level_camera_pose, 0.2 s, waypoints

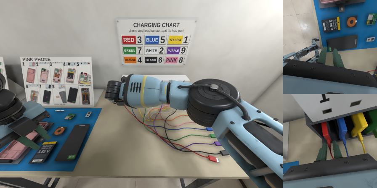R -103 380 438, 1 77 64, 100 -1 -1, 20. L -320 299 147, 0 100 0, 34 0 94, 21. Base. Head 0 37. Camera 426, 0 61 80, 100 0 0
R474595360501577564600499499020 L420575287500600500534500594021 B500500500 E500500

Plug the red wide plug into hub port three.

R474594359501577564600499499020
